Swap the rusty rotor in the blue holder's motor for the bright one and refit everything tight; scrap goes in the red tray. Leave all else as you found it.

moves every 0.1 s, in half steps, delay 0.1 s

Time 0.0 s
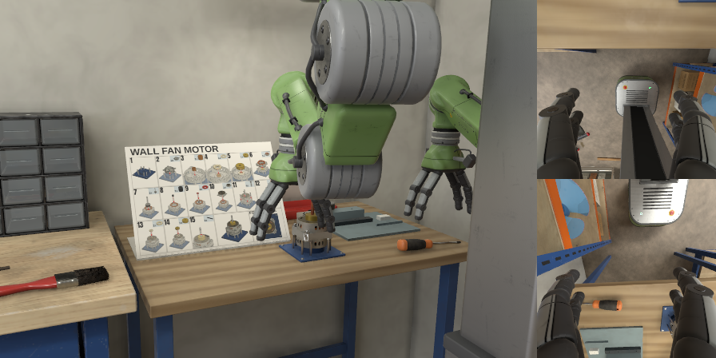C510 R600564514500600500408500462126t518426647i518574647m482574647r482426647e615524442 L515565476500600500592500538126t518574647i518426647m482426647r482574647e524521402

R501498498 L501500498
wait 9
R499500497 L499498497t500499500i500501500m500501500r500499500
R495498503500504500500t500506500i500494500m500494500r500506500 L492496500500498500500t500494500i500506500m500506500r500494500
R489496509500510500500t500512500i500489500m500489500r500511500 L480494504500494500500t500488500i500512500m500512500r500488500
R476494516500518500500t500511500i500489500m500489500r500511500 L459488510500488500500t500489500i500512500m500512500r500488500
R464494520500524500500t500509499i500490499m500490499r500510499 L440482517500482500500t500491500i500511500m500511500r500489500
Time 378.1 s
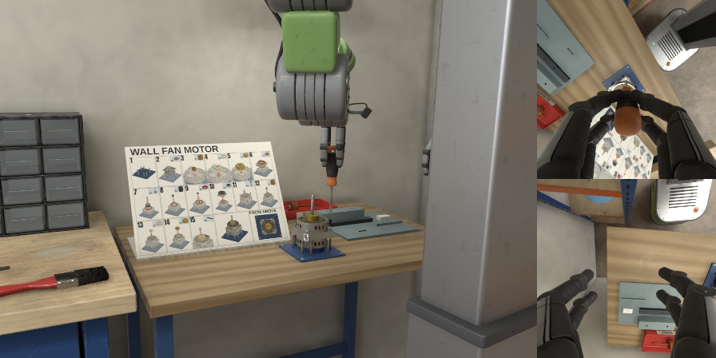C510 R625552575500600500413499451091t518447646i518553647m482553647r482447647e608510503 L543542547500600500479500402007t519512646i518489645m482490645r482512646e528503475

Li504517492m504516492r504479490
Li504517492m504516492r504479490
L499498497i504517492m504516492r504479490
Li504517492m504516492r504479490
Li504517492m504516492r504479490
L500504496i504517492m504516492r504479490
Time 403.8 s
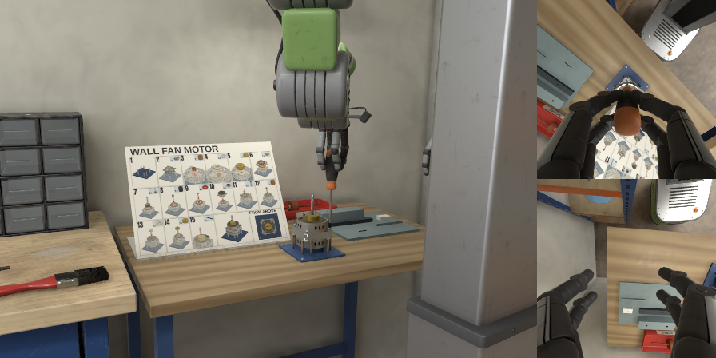C510 R625552575500600500413500451091t518447646i518553647m482553647r482447647e607509503 L543545548500600500449500414007t519512645i518489646m482490645r482512646e528504475

Li505517492m505517492r505480490
Li505517492m505517492r505480490
Li505517492m505517492r505480490
L500504496i505517492m505517492r505480490
L500504496500514500500i505517492m505517492r505480491
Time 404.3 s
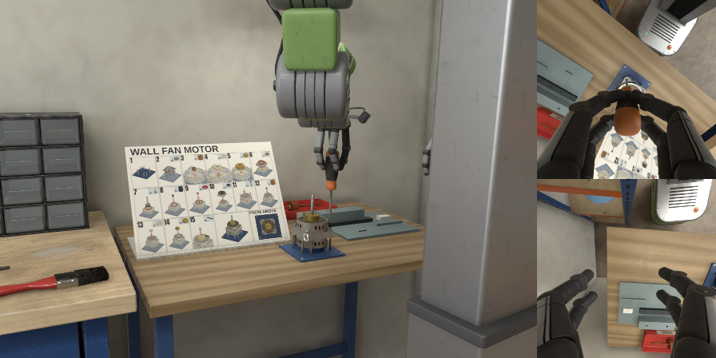C510 R625552575500600500413499451091t518447646i518553647m482553647r482447647e607509503 L543545548500600500447500415007t518512646i518489646m482490645r482512645e528504475

L500504496500554500500i505517492m505517492r505480491
L500504496500592500500i505517492m505517492r505480491
L498504495500610500500i505517492m505517492r505480491e498478495
L499502493500614500500i505517492m505517492r505480491
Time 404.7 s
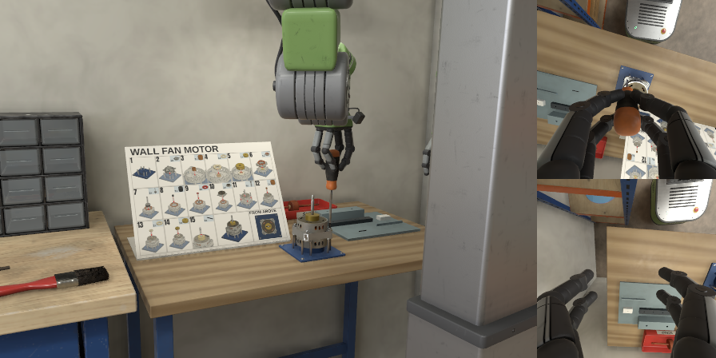C510 R625552575500600500413499451091t518447646i518553647m482553647r482447647e607509503 L543545548500600500410500457007t518512646i518489646m482490645r482512646e528501474

L499504493500614500500i505517492m505517492r505480490
L500504496500614500500i505517492m505517492r505480490
L498502495500614500500i505517492m505517492r505480490
L498502495500614500500i505517492m505517492r505480491
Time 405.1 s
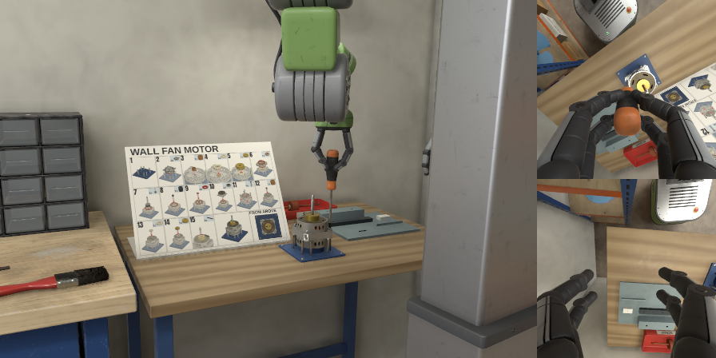C510 R625552575500600500413499451091t518447646i518553647m482553647r482447647e608509503 L543545547500600500407500537007t518512646i518489646m482490645r482512645e527497473

L498502495500614500500i505517492m505517492r505480491
L498502495500614500500i505517492m505517492r505480491
L498502495500614500500i505517492m505517492r505480490e499476497
L498502495500614500500i505517492m505517492r505480490
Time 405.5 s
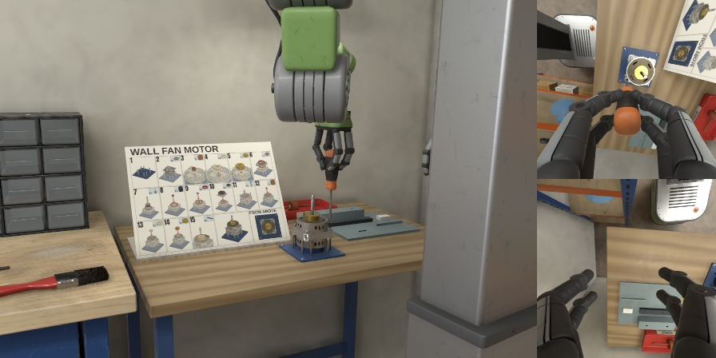C510 R625552575500600500413499451091t518447646i518553647m482553647r482447647e607509503 L543545547500600500465500594007t518512646i518489646m482490645r482512646e527493472

L497502496500614500500i505517492m505517492r505480490e500492500
L497502496500614500500i505517492m505517492r505480491
L497502496500614500500i505517492m505517492r505480491e499500502
L497502496500614500500i505517492m505517492r505480491e501504503
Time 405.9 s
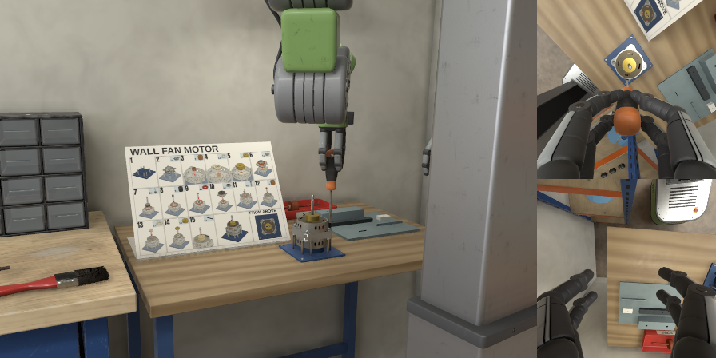C510 R625552575500600500413500451091t518447646i518553647m482553647r482447647e608510503 L542545547500600500546500589007t518512646i518489646m482490645r482512646e527491472

L499502497500612500500i505517492m505517492r505480490
Re501498503 L499502497500608500500i505517492m505517492r505480490e501502503
L499502497500590500500i505517492m505517492r505480490
L497502496500570500500i505517492m505517492r505480491
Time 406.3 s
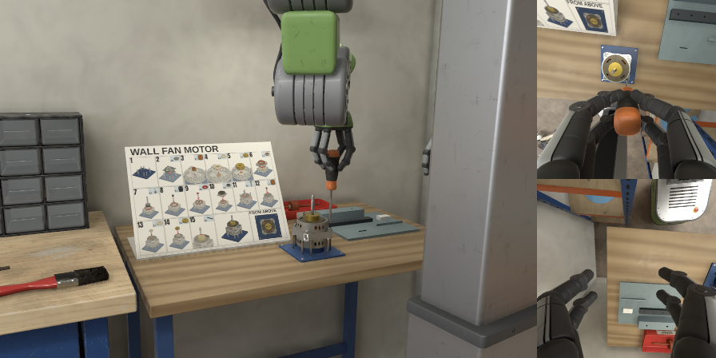C510 R625552575500600500413499451091t518447646i518553647m482553647r482447647e608510503 L542545547500600500595500533007t518512646i518489646m482490645r482512645e527491472

L497502496500562500500i505517492m505517492r505480491
L499502497500562500500i505517492m505517492r505480491
L499502497500562500500i505517492m505517492r505480491
L500502496500560500500i505517492m505517492r505480491
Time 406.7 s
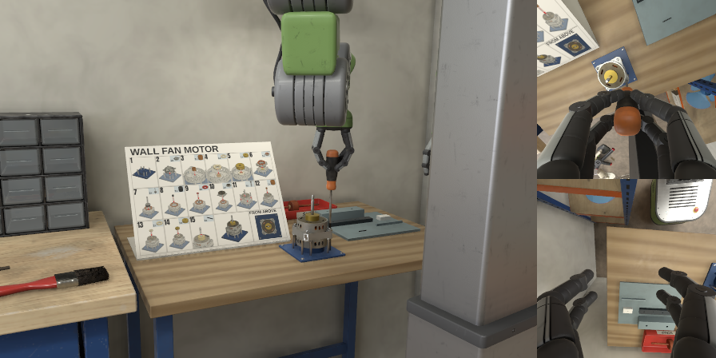C510 R625552575500600500413499451091t518447646i518553647m482553647r482447647e608510503 L542545548500600500599500487007t518512646i518489646m482490645r482512646e527489472

L499502497500560500500i505517492m505517492r505480491
L499502497500556500500i505517492m505517492r505480491
L497502496498534499500i505517492m505517492r505480491
Li505517492m505517492r505480491
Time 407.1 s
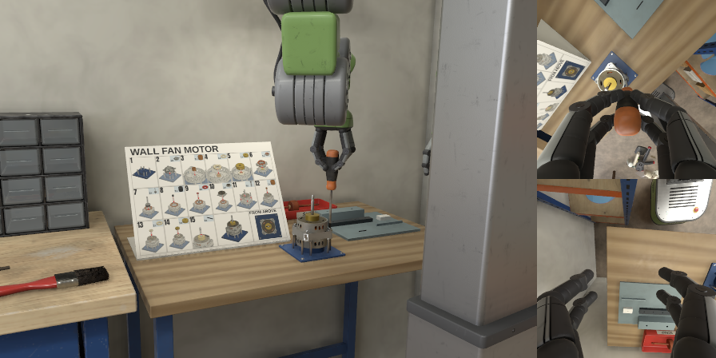C510 R625552575500600500413499451091t518447646i518553647m482553647r482447647e608510503 L542545548500600500588500453007t518512646i518489646m482490645r482512646e527487472

Li505517492m505517492r505480491
L500502496i505517492m505517492r505480490
L500502496500498500500i505517492m505517492r505480490
Re501498503 L500500496500490500500i505517492m505517492r505480491e502512501
Re501496503 L497498496500484500500i505517492m505517492r505480491e501518503
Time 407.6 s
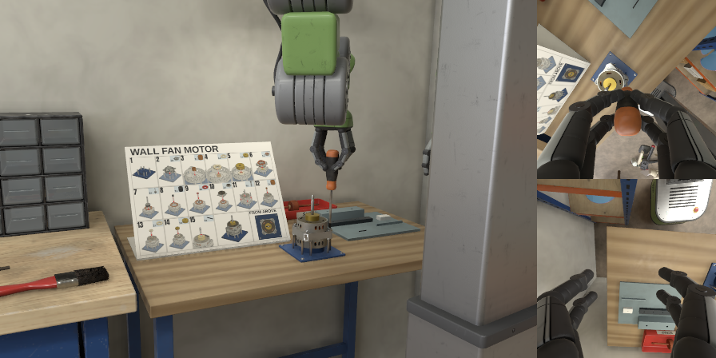C510 R625552575500600500413500451091t518447646i518553647m482553647r482447647e608510503 L542545548500600500589500454007t518512646i518489646m482490645r482512646e527488472

L497496496500488500500i505517492m505517492r504480491
L499494497t499489495i505517492m505517492r504480490
L500490496i505517492m505517492r504480490
L500486496502488501500i505517492m505517492r504480490
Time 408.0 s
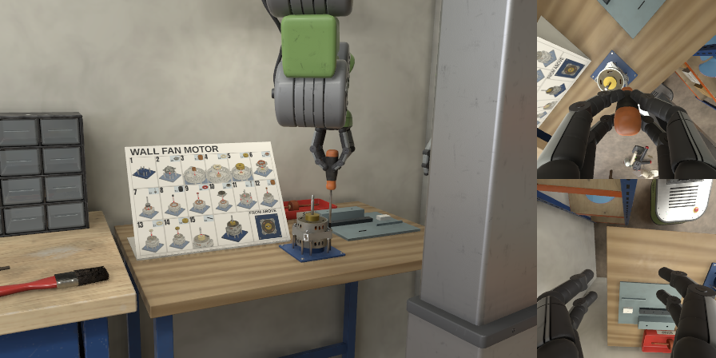C510 R625552575500600500413500451091t518447646i518553647m482553647r482447647e607509503 L542544548500600500591500459007t519512646i518489646m482490645r482512646e527489472

L498490495500450500500i505517492m505517492r504480490e501496503
L498494495500410500500i505517492m505517492r504480491
L500498496500390500500i505517492m505517492r504480491
L500500496500388500500i505517492m505517492r504480490
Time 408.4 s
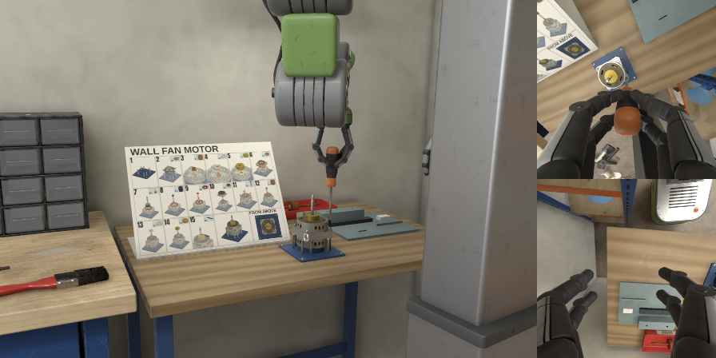C510 R625552575500600500413500451091t518447646i518553647m482553647r482447647e607509503 L542543547500600500599500514007t519512646i518489646m482490645r482512646e527491472

L500498496500388500500i505517492m505517492r505480490
L500498496500388500500i505517492m505517492r505480490
L500498496500388500500i505517492m505517492r505480491
L500498496499388502500i505517492m505517492r505480491
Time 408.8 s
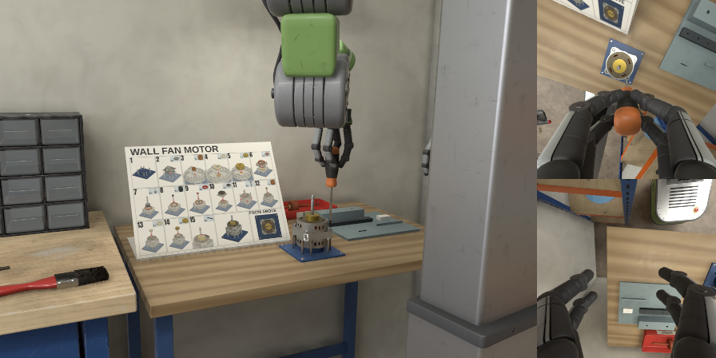C510 R625552575500600500413499451091t518447646i518553647m482553647r482447647e607509503 L542543547500600500556500583007t519512646i518489646m482490645r482512646e527495472

L500498496500390500500i505517492m505517492r505480490
L500498496500390500500i505517492m505517492r505480490
L500500496500388500500i505517492m505517492r505480490
L501498498500388500500i505517492m505517492r505480491
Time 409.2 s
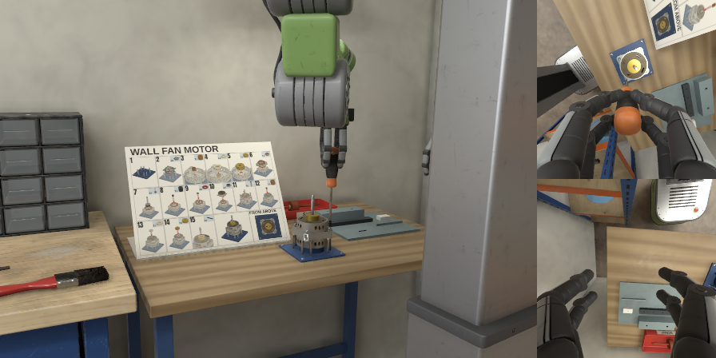C510 R625552575500600500413499451091t518447646i518553647m482553647r482447647e607509503 L542543547500600500478500598007t519512646i518489646m482490645r482512646e527500473

L501498498500388500500i505517492m505517492r505480491
L501498498500392500500i505517492m505517492r505480491
L500502496500402500500i505517492m505517492r505480490
L499502497500420500500i505517492m505517492r505480490e500506504
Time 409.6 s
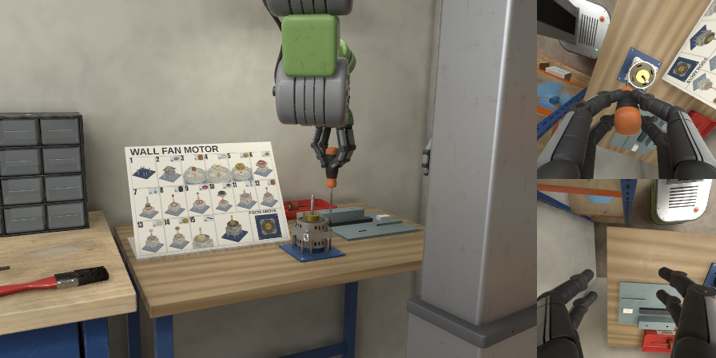C510 R625552575500600500413499451091t518447646i518553647m482553647r482447647e607509503 L543543547500600500415500553007t519512646i518489646m482490645r482512646e528504475

L499508497500456500500i505517492m505517492r505480490
L500512496500492500500i505517492m505517492r505480490
L500510496500532500500i505517492m505517492r505480491
L500504496500554500500i505517492m505517492r505480491
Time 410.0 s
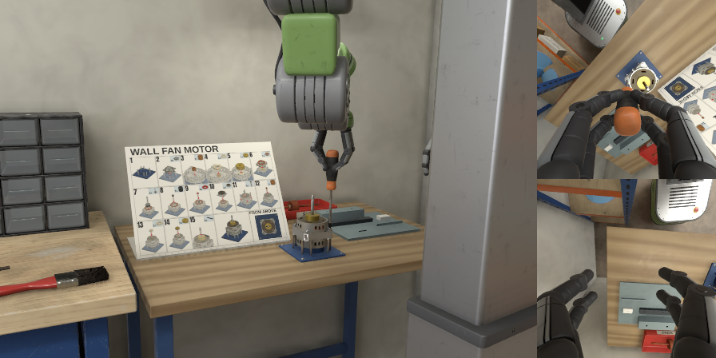C510 R625552575500600500413500451091t518447646i518553647m482553647r482447647e607509503 L543545547500600500410500544007t519512645i518489646m482490645r482512645e528505475

L498504495500542500500i505517492m505517492r505480491
Li505517492m505517492r505480491
Li505517492m505517492r505480491
Li505517492m505517492r505480491
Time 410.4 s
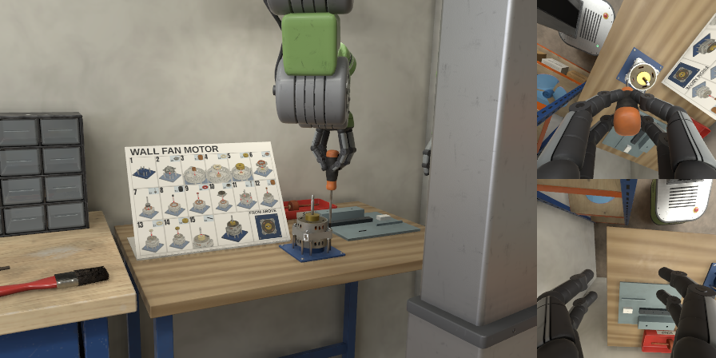C510 R625552575500600500413499451091t518447646i518553647m482553647r482447647e607509503 L543545547500600500419500559007t519512645i518489646m482490645r482512645e528504474

L499502497498506499500i505517492m505517492r505480491
L499502497498526499500i505517492m505517492r505480491
L497504496500548500500i505517492m505517492r505480491
L498504495500560500500i505517492m505517492r505480491
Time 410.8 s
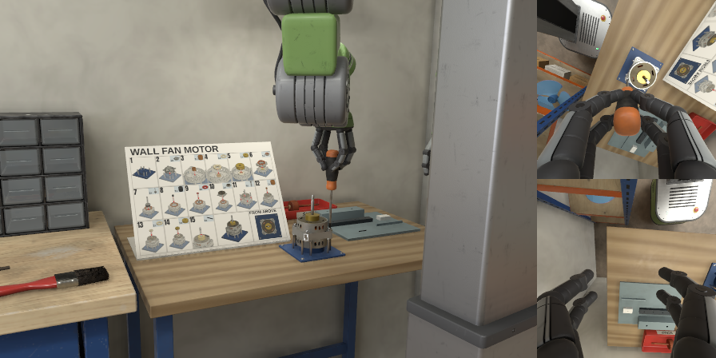C510 R625552575500600500413499451091t518447646i518553647m482553647r482447647e607509503 L543545547500600500431500572007t519512645i518489646m482490645r482512646e528503474

L498502495500562500500i505517492m505517492r505480491
L498502495500562500500i505517492m505517492r505480491
L498504495500562500500i505517492m505517492r505480491
L497504496500562500500i505517492m505517492r505480491
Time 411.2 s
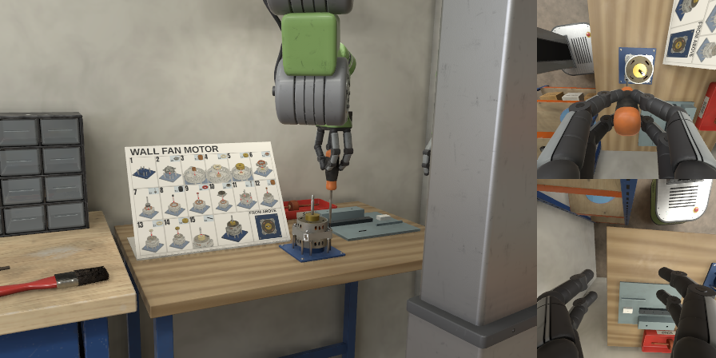C510 R625552575500600500413499451091t518447646i518553647m482553647r482447647e607509503 L543545547500600500469500595007t519512645i518489646m482490645r482512646e527501474

L497502496500558500500i505517492m505517492r505480491
L497502496500538500500i505517492m505517492r505480491
Li505517492m505517492r505480491
Li505517492m505517492r505480491
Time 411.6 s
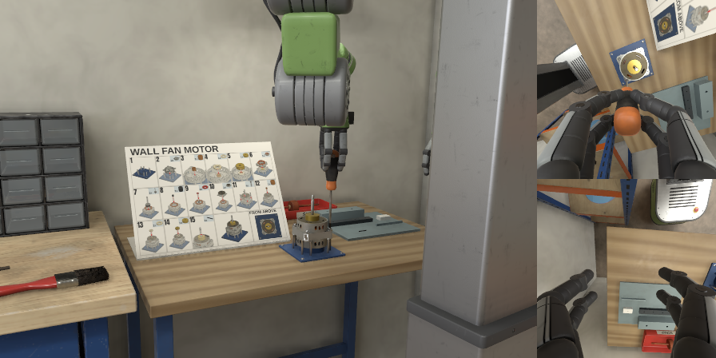C510 R625552575500600500413499451091t518447646i518553647m482553647r482447647e607509503 L542545547500600500496500600007t519512645i518489646m482490645r482512646e527500473

Li505517492m505517492r505480491
L500502496500504500500i505517492m505517492r505480491
L500504496500524500500i505517492m505517492r505480491
L500504496500548500500i505517492m505517492r505480491
L497504496500558500500i505517492m505517492r505480491
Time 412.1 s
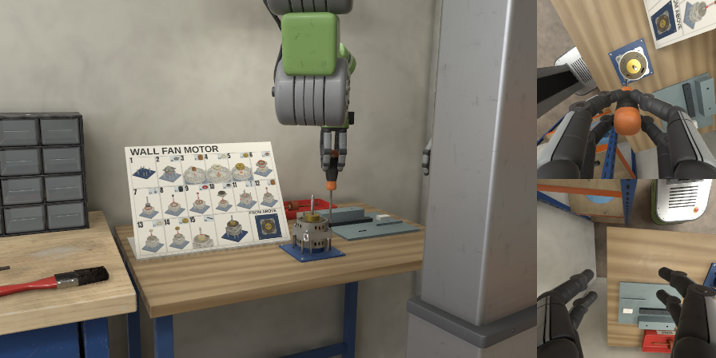C510 R625552575500600500413499451091t518447646i518553647m482553647r482447647e607509503 L543545547500600500508500600007t519512645i518489646m482490645r482512646e527499473

L497504496498560499500i505517492m505517492r505480491
L497504496498560499500i505517492m505517492r505480491
L497504496500560500500i505517492m505517492r505480491
L498504495500560500500i505517492m505517492r505480491
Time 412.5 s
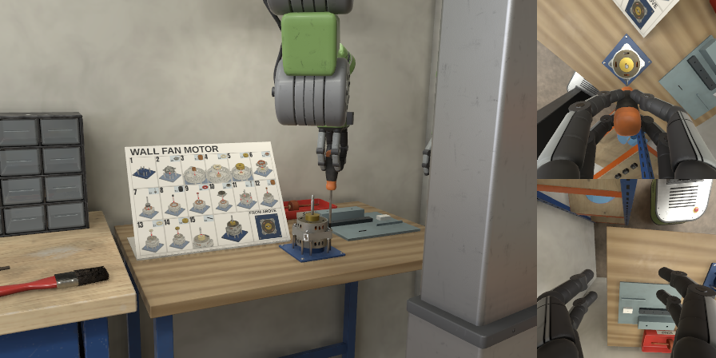C510 R625552575500600500413499451091t518447646i518553647m482553647r482447647e607509503 L542545547500600500549500587007t519512645i518489646m482490645r482512646e527497473

L500504496500556500500i505517492m505517492r505480491
L500504496500536500500i505517492m505517492r505480491
Li505518492m505517492r505480491
L497504496i505518492m505516492r505480491
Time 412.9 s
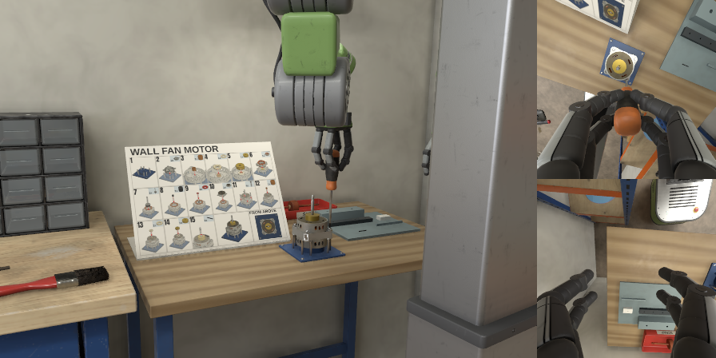C510 R625552575500600500413499451091t518447646i518553647m482553647r482447647e607509503 L542545547500600500574500568007t519512645i518489646m482490645r482512646e527495472

Li505518492m505516492r505480491
L497504496500504500500i505518492m505516493r505480491
L498504495500524500500i505518492m505516493r505480491
L498504495500544500500i505518492m505516493r505480491
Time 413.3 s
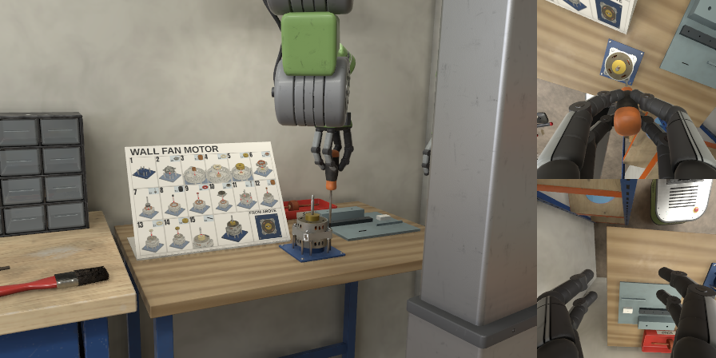C510 R625552575500600500413499451091t518447646i518553647m482553647r482447647e607509503 L542545547500600500578500563007t519512645i518489646m482490645r482512646e527495472

L499504497500554500500t498490496i505518492m505516493r505480491
L499504497498552499500i505518491m505516492r505480490
L499504497500534500500i505518491m505516492r505480490
L497504496500514500500i505518491m505516492r505480490
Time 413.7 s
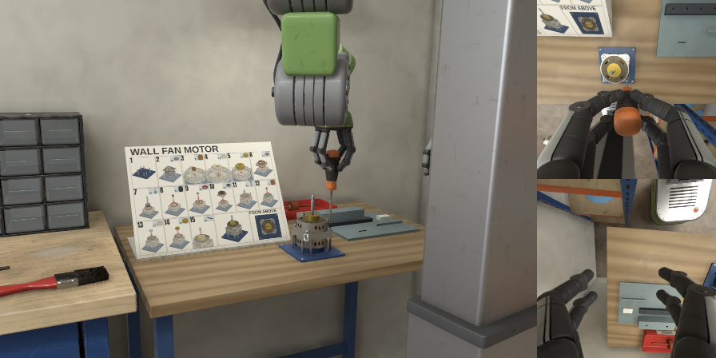C510 R625552575500600500413499451091t518447646i518553647m482553647r482447647e607509503 L542545548500600500594500535007t519512646i518489646m482490645r482512646e527494472

Li505518492m505516493r505480491
Li505518492m505516493r505480491
L500504496500504500500i505518492m505516493r505480491
L500504496500514500500i505518492m505516493r505480491
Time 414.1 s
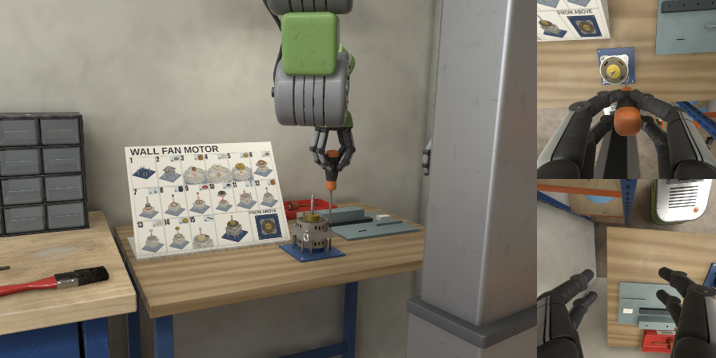C510 R625552575500600500413500451091t518447646i518553647m482553647r482447647e607509503 L542545548500600500594500533007t519512646i518489646m482490645r482512646e527493472

L498504495500526500500i505518492m505516493r505480491
L498504495500532500500i505518492m505516493r505480491
L499504497500532500500i505518492m505516493r505480491
L499504497500522500500i505518492m505516493r505480491
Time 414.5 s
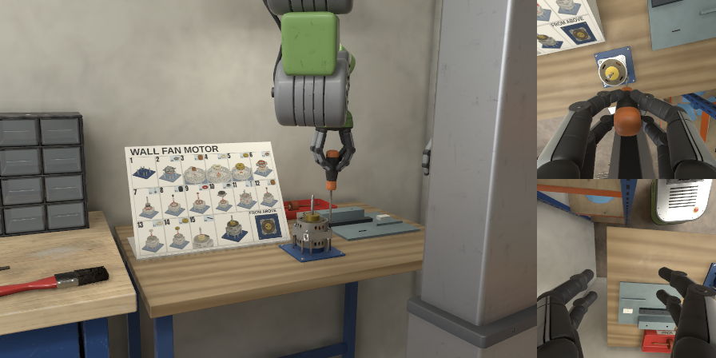C510 R625552575500600500413499451091t518447646i518553647m482553647r482447647e607509503 L542545548500600500599500514007t519512646i518489646m482490645r482512646e527493472

Li505518491m505516492r505480490
Li505518491m505516492r505480490
Li505518492m505516493r505480491
L498502495498500499500i505518492m505516493r505480491
L498502495498490499500i505518492m505516493r505479491
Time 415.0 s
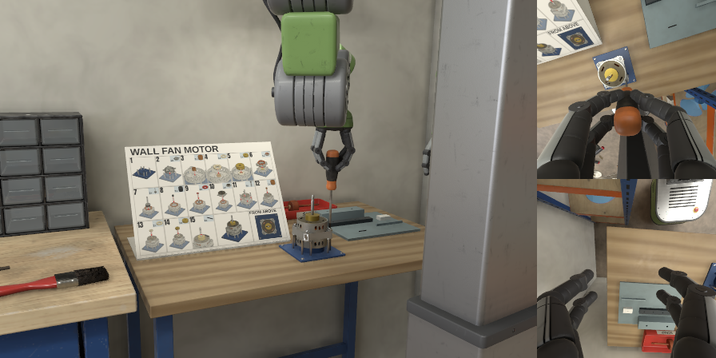C510 R625552575500600500413499451091t518447646i518553647m482553647r482447647e607509503 L542545548500600500599500511007t519512646i518489646m482490645r482512645e527492472

L498500495500480500500i505518492m505516493r505479491
L500498496500484500500i505518491m505516492r505480490
L500496496i505518491m505517492r505480490
L499490497i505518492m505517492r505480491
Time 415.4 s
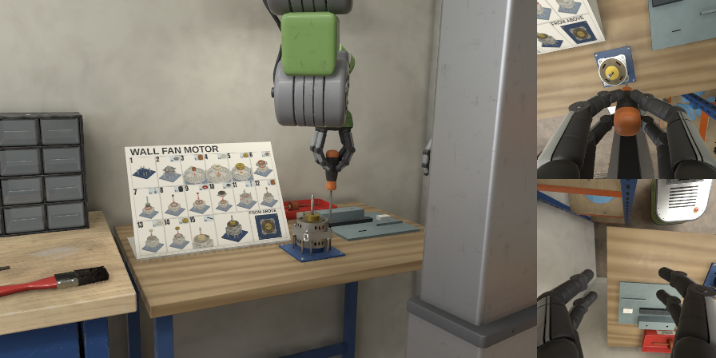C510 R625552575500600500413499451091t518447646i518553647m482553647r482447647e607509503 L542545547500600500598500521007t519512646i518489646m482490646r482512646e527493472

L499484497500494500500i505518492m505517492r505480491
L500484496500454500500i505518492m505517492r505480490e501492503
L498486495500414500500i505518491m505517492r505480490
L498482495499394502500i505518491m505517492r505480490
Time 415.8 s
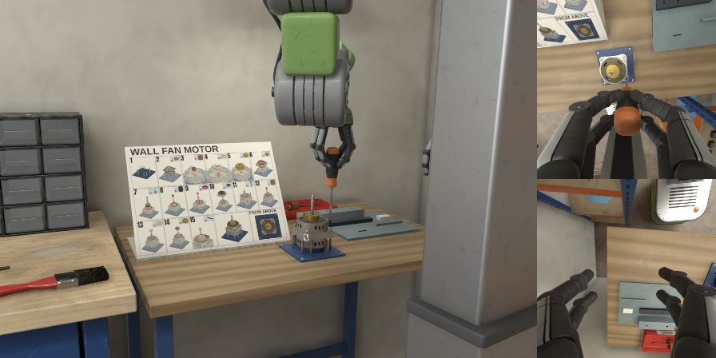C510 R625552575500600500413499451091t518447646i518553647m482553647r482447647e607509503 L542542547501600500590500543007t519512646i518489646m482490646r482512646e527492472

L500478496499390502500i505518491m505517492r505480490
L500478500500390500500i505518492m505517492r505480491
L499482502500390500500i505518492m505517492r505480491
L495488506500390500500i505518492m505517492r505480490
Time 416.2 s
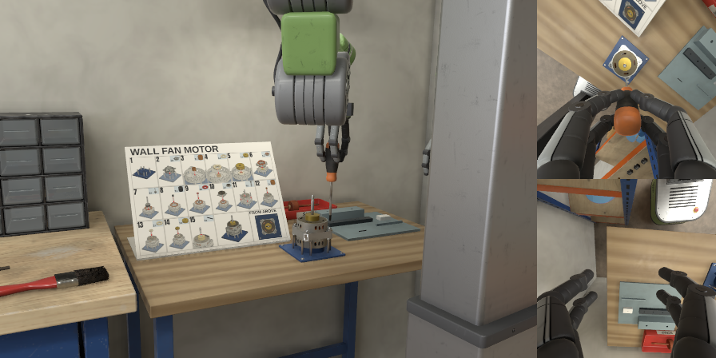C510 R625552575500600500413499451091t518447646i518553647m482553647r482447647e607509503 L542539548500600500531500595007t519512646i518489646m482490646r482512646e527494474

L493494510499390502500i505518491m505517492r505480490
L493498514499390502500i505518491m505517492r505480490
L491498518500390500500i505518491m505517492r505480490
L489498521502390501500i505518492m505517492r505480491
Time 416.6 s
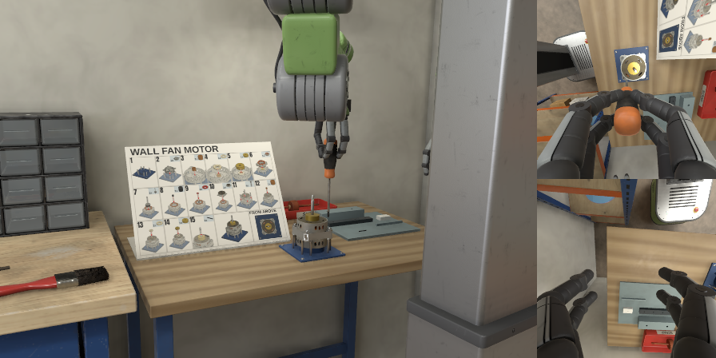C510 R625552575500600500413500451091t518447646i518553647m482553647r482447647e607509503 L541538551500600499452501588007t519512646i518489646m482490646r482512646e527497479

L489498521502390501500i505518492m505517492r505480490
L489498521500390500500i505518492m505517492r505480490
L488498523500390500500i505518491m505517492r505480490
L489498521502390501500i505518491m505517492r505480490
